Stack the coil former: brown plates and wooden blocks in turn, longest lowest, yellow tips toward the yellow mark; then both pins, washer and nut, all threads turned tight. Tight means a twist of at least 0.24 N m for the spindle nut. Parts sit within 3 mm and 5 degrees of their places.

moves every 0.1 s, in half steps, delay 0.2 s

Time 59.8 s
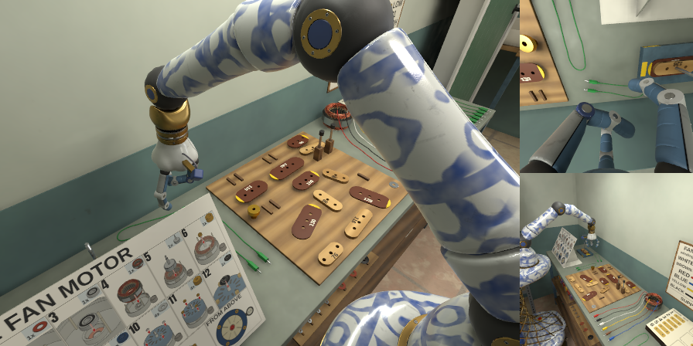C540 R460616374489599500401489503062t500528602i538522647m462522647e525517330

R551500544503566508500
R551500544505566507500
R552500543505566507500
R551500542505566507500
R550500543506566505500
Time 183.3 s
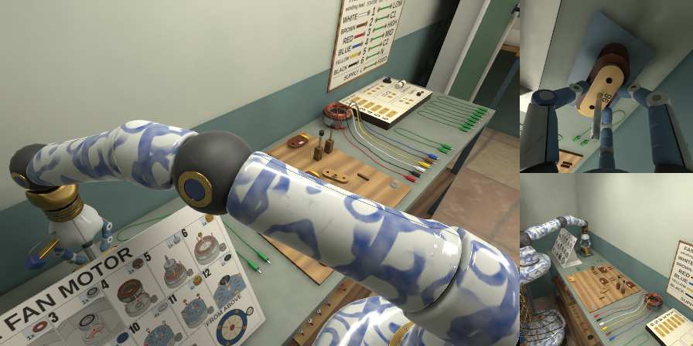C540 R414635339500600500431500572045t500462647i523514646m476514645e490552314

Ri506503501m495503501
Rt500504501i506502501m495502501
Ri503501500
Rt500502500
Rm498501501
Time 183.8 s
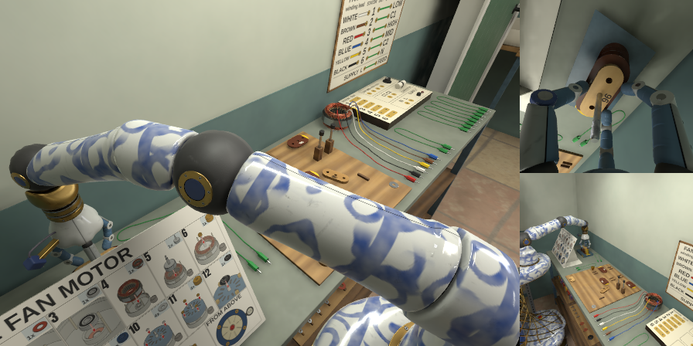C540 R414635339500600500431500572053t500463647i529517647m471517646e490552314

hold
R502490501t500496499i504503500m493504500
R502470501t500489499i509505500m487507500
R505444503t500485499i512507500m487508500
R513420509t500490500m492505500
R528408521i506503500
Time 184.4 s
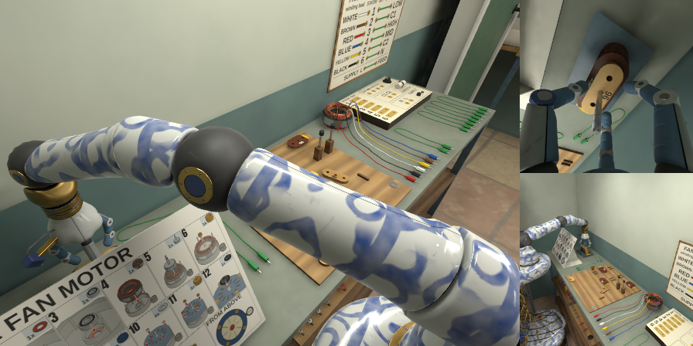C540 R415631339499600500431500572069t500457646i535521646m462522647e491548314

R548408533
R568422548
R582444560
R592466567
R595484569
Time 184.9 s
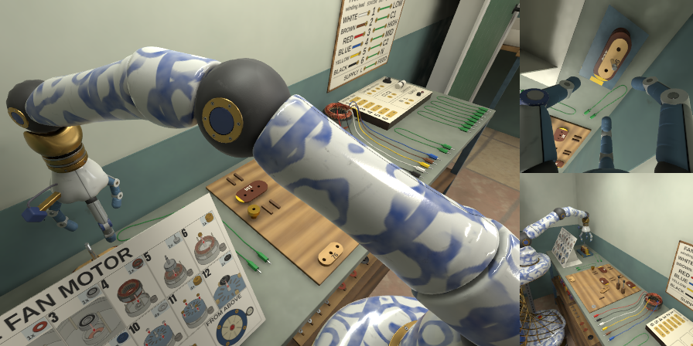C540 R427608348499600500431499572084t500450646i543525646m457525647e503527319

R596494571500502500500
R595498573
R597498574e557478534
R594500575
R593500577
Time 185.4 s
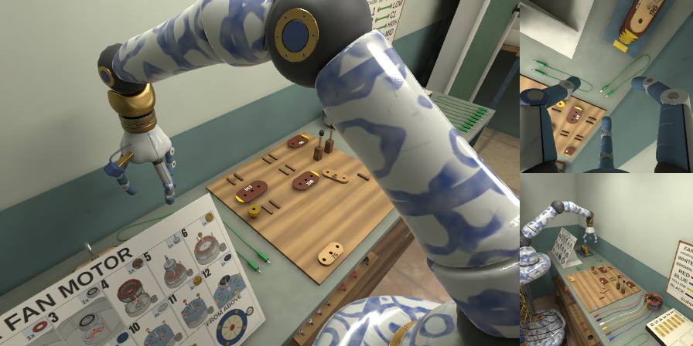C540 R455605370499600500431499573084t500450646i543525646m457525647e520516327

R591500578
R589502581
R585504584501502498500
R582516582
R574540576
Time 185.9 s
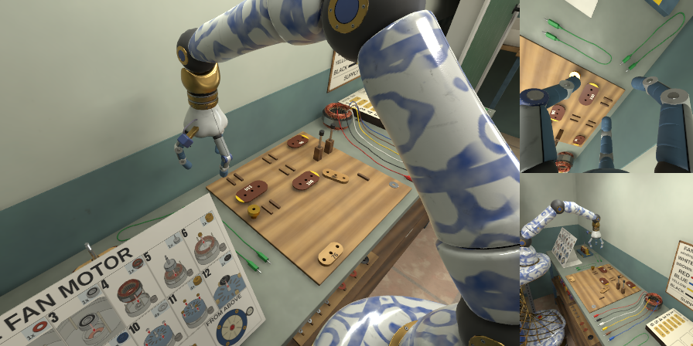C540 R480606392499600500432499573084t500450646i543525646m457525647e532516335

R561568565
R541592548
R526604529
R513600514
R504584505
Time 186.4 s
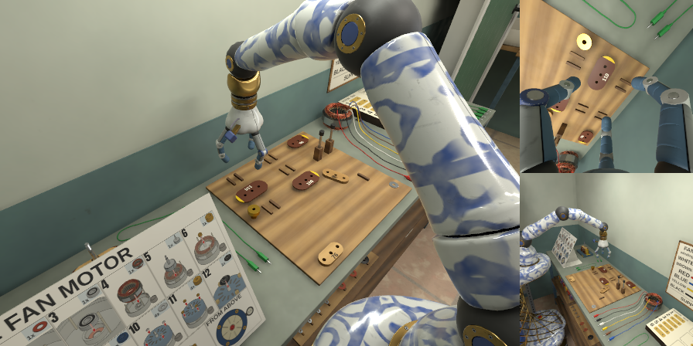C540 R494625407499600499432500573084t500450646i543525646m457525647e536529346

R500562500
R500538500
R501516498
hold
hold
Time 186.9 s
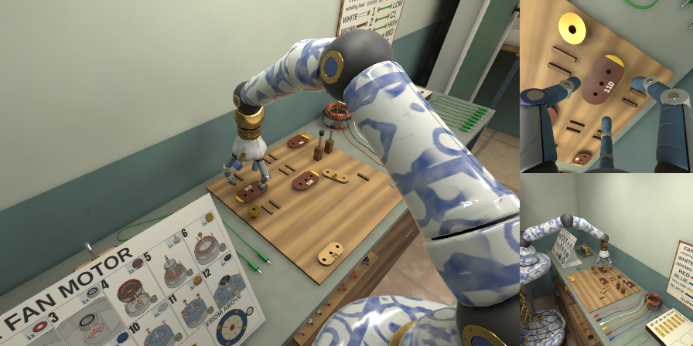C540 R495640408499600500432500573084t500450646i543525646m457525647e535536350

hold
R499514502
R496530503
R496536503
R499532502e498526513
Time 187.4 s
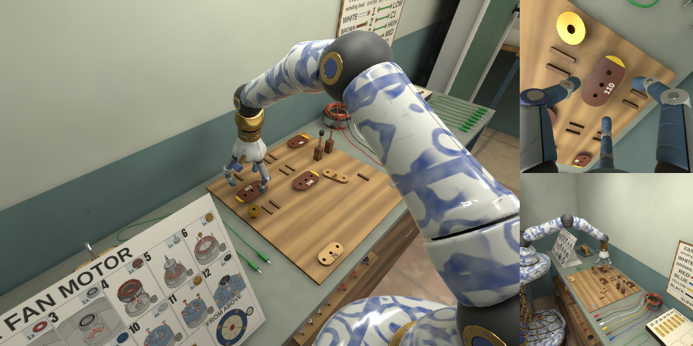C540 R495643408499600500432500573084t500450646i543525646m457525647e534538350

R500524500e504518509
R500518500
R500510500
hold
hold
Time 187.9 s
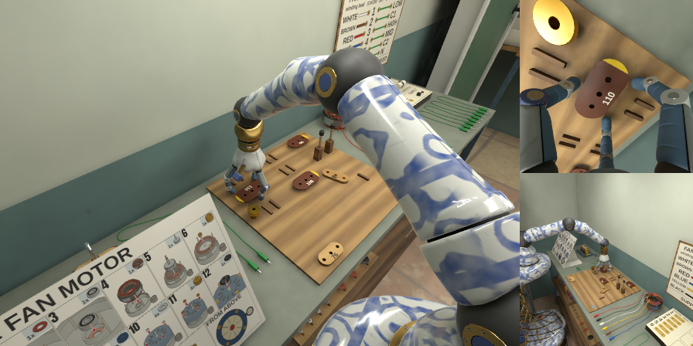C540 R494649408499600500432500573084t500450646i543525646m457525647e534543352

hold
Rt500505500i496498500m504497500
hold
Rt500505500i496498500m504497500
Rt500505500i496498500m504498500
Rt500505500i496498500m504498500
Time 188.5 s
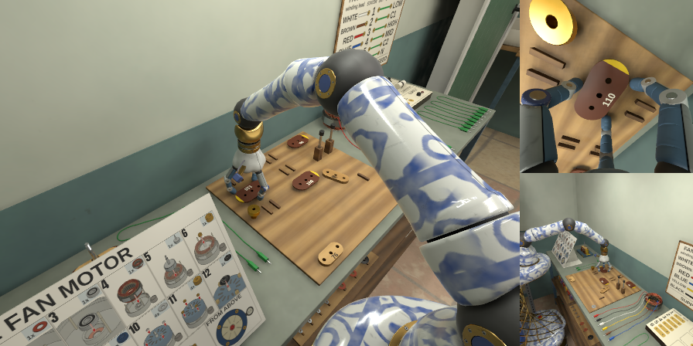C540 R494650408499600500432499573075t500454646i540523646m460523647e534543352

Rt500501500i496498500m504498500
Rt500501500i498499500m502498500
Rt500505499i494496499m506496499
Rt500506499i495496499
Rt500507499i495496499m506496499
Ri496496499
Rm504496499
Ri496495499m503495499
R500492500
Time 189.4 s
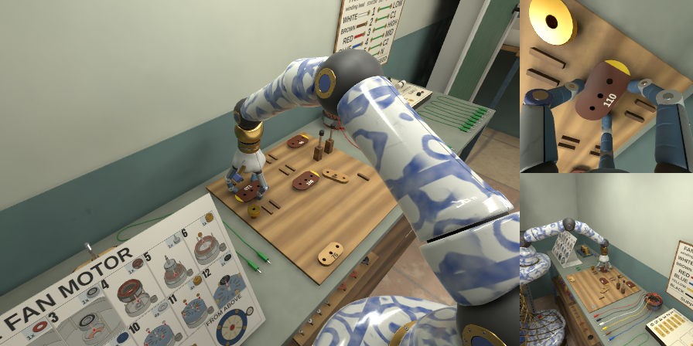C540 R494650408499600500432499573068t500457646i536521646m465522646e534543352

R500478500
R499460497
R497440496
R492420494498494499500
R485402486498484499500
R474402476500470500500
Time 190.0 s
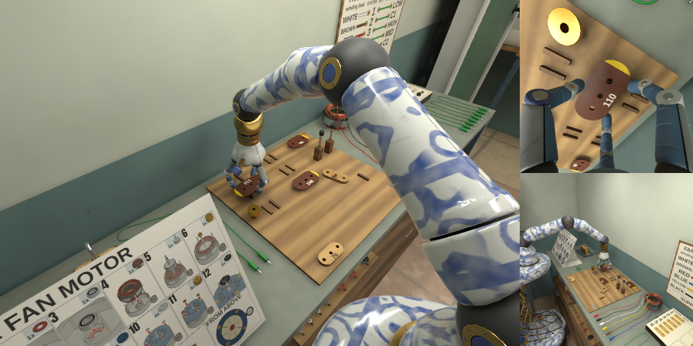C540 R494637408499600500431500572068t500456646i536521646m464521646e535535349

R464412466500450500500
R459428461500438500500
R459446461500436500500
R459462461498434499500i497495499m503495499
R456470458498434499500
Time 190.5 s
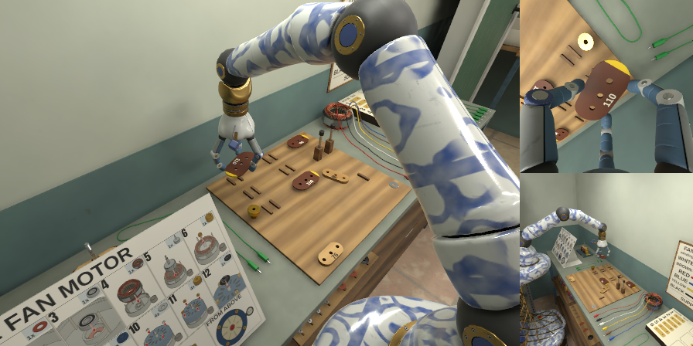C540 R485616400499600500408499539068t500456646i536521646m464521646e536523342

R453476456500434500500
R452482453500434500500
R452488453500434500500
R450492452500436500500
R450496452500436500500
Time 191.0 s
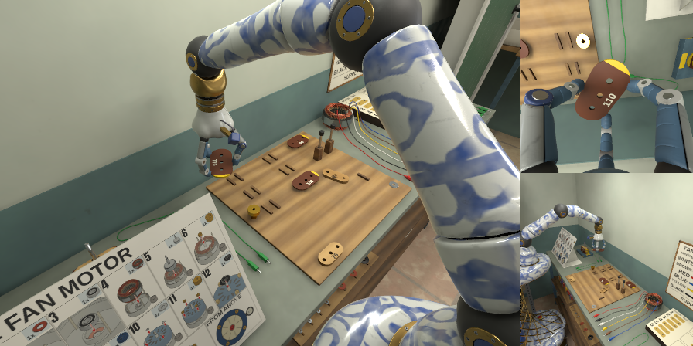C540 R472609387500600500404500471068t500456646i536521646m464521646e532520339

R450498452500434500500
R450498452499434502500
R450498452499434502500e484512501
R450500452500436500500
R450500452502436501500
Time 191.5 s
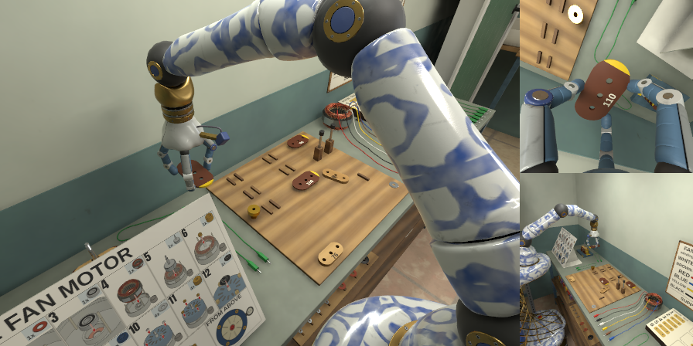C540 R458608373500600499440499420068t500456646i536521646m464521646e527522337

R450500452501434503500
R452498453499434502500
R452500453500434500500
R450500452502434501500
R450500452501436503500
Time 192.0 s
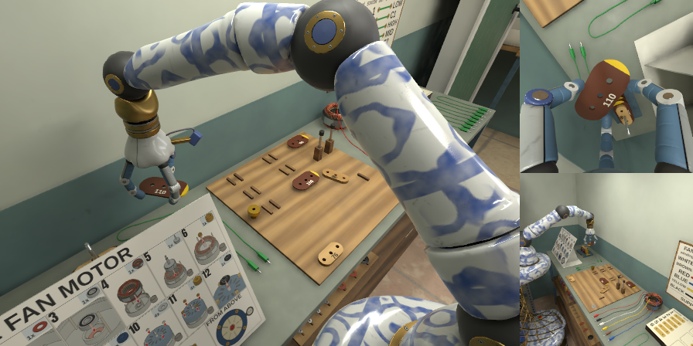C540 R445608360500600499498499400068t500456646i536521646m464521646e520526335

R450502452500436500500
R444504447500436500500
R435506438499436502500
R434510435501446503500
R437518439502466501500
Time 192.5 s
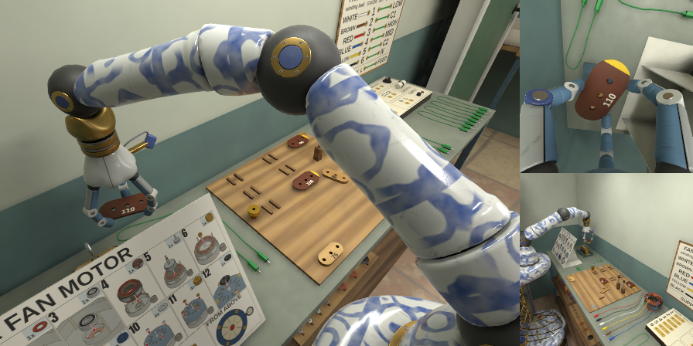C540 R431609347500600499551499414068t500456646i536521646m464521646e509533330

R450522452500484500500
R470526471
R487520486
R497510496501500503500
R500502500
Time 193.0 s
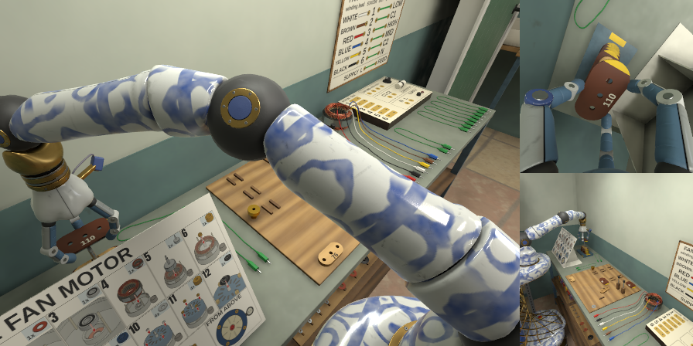C540 R419615335501600499569499428068t500456646i536521646m464521646e498542323

hold
hold
R500502500
R499506502
R499510502501500498500
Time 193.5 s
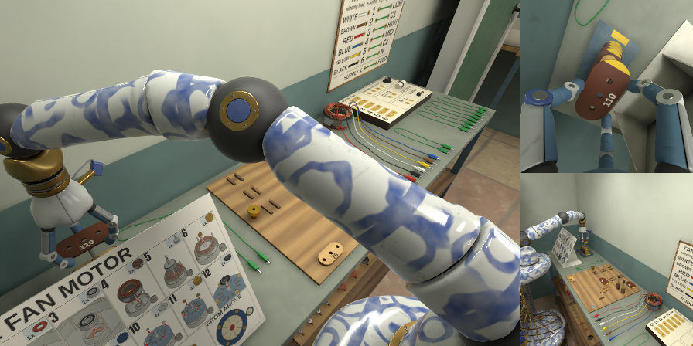C540 R418616334500600500569500428068t500456646i536521646m464521646e499541324

R499510502
R500510500
R500510500
R500512500
R500512500
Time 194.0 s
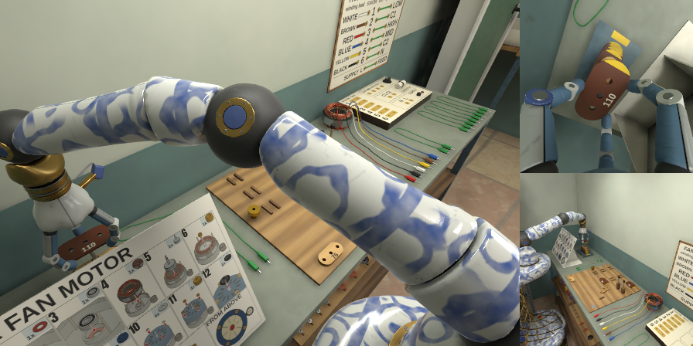C540 R418619335500600500569500428068t500456646i536521646m464521646e498543323

R500510500
R500510500
R500508500
R500506500
R500504500
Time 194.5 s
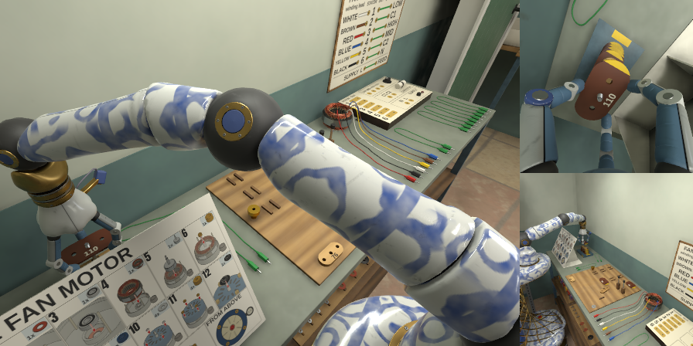C540 R418622335500600500569500428068t500456646i536521646m464521646e498544324

R500504500
hold
R500504500
hold
R500498500
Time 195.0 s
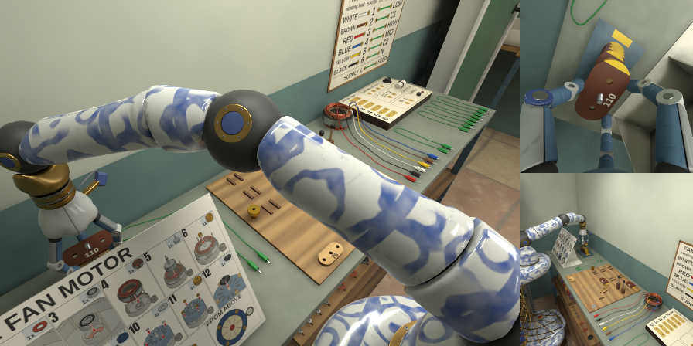C540 R418623335500600500569500428068t500456646i536521646m464521646e497545324

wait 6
R501500498
hold
hold
R500502500i498495500m502495500
hold
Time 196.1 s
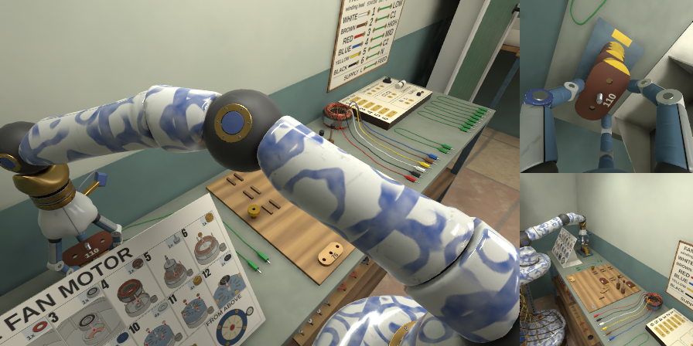C540 R418623335500600500569500428068t500456646i536521646m464521646e497545324

R500504500
hold
R501504498
hold
hold
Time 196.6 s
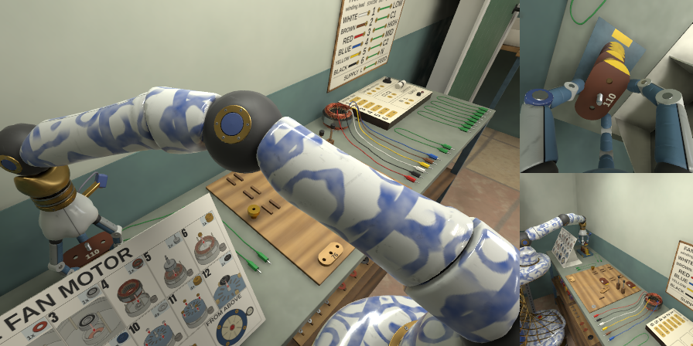C540 R418624334500600500569500428068t500456646i536521647m464521647e497545324

hold
R500514500
R500528500
R500538500
R500538500
R500530500
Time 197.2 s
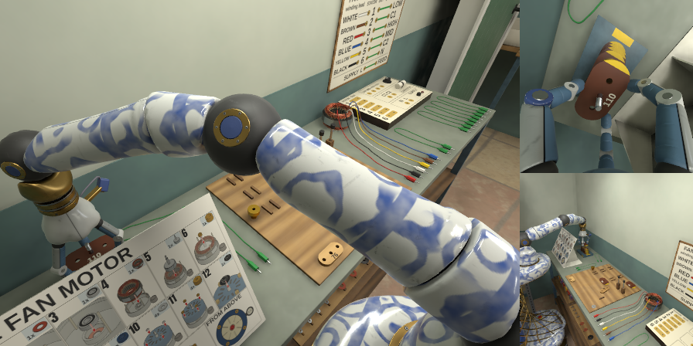C540 R418629334500600500569500428068t500456646i536521647m464521647e497548324

R500520500
R500510500
hold
hold
hold
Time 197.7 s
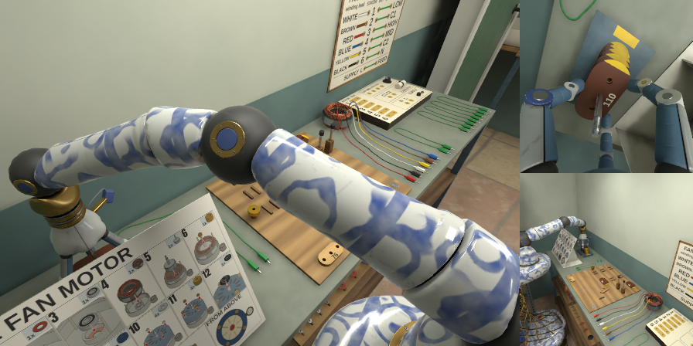C540 R418634334500600500570500428068t500456646i536521647m464521647e496550324

Rt500503500i498498500m501498500
Rt500501500i500500501m501500500
Rt500499500i501500500m499500500
Rt500498500i502501500m498501500
Rt500498500m497501500
Rt500497500i503501500m497501500
Ri504502500m496502500
Rt500499500
Rm498501500
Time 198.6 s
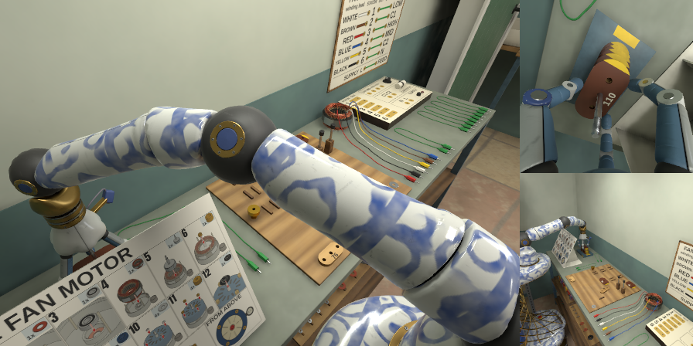C540 R418634334500600500570500428076t500452647i539522647m461523647e496550324

Rt500501500
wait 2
R502480501t500499500
R506458505
R523440521
R541434539
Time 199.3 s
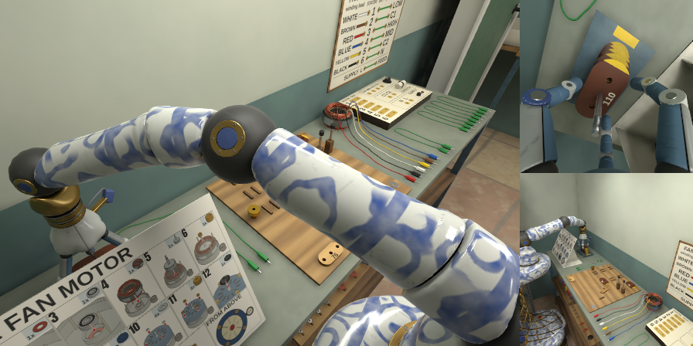C540 R418631335500600500570500428079t500452647i541524647m459524647e497547325

R560444558498508499500
R575458569498518499500
R583474576498536499500
R580484577501552498500
R571492568501560498500e552474526
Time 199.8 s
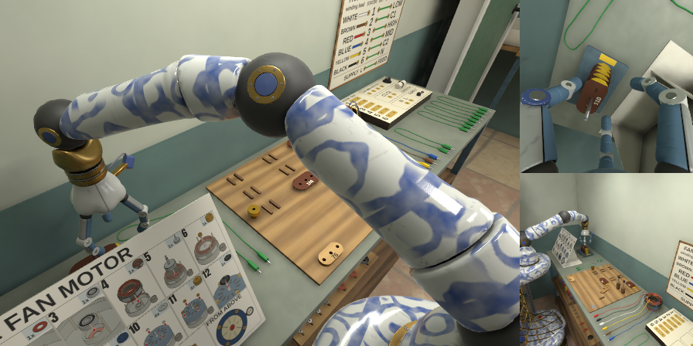C540 R433617349500600500562500421079t500452647i541524647m459524647e512533334

R562496559498564499500
R556498553498568499500
R552498549499568497500
R551500546499566497500
R551500546500566500500
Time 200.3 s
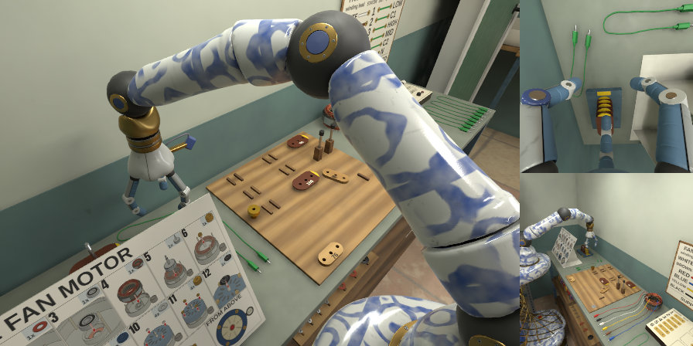C540 R451616366500600499507499400079t500451647i541524647m459523647e524527339

R552500547500566500500
R553500545501566498500
R553500545501568498500
R554500543498568499500
R555500542498566499500
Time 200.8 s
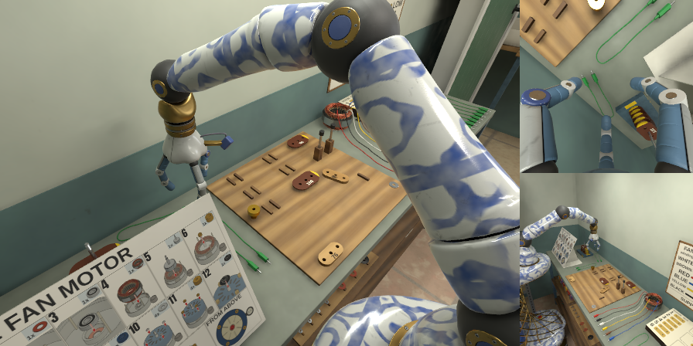C540 R466616380500600500440500420079t500451647i541524647m459523647e531523340

R556500540500566500500
R556498540500566500500
R559498539501566498500
R560500537501566498500
R559500534500566500500
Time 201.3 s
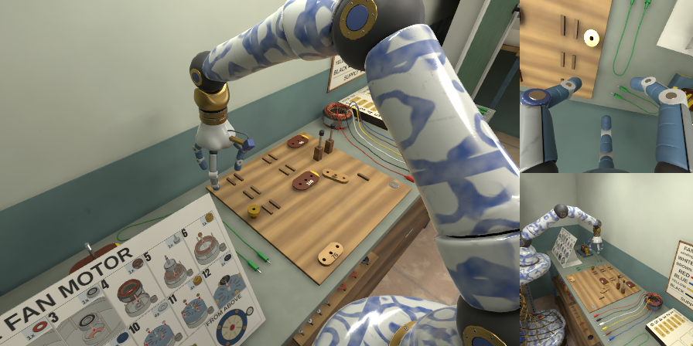C540 R480616390500600499406499465079t500451647i541524647m459523647e536520341

R559500534498566499500
R561500535498568499500
R561500534500568500500e522496505
R562500532500566500500e522496505
R563500530501566498500e519496503
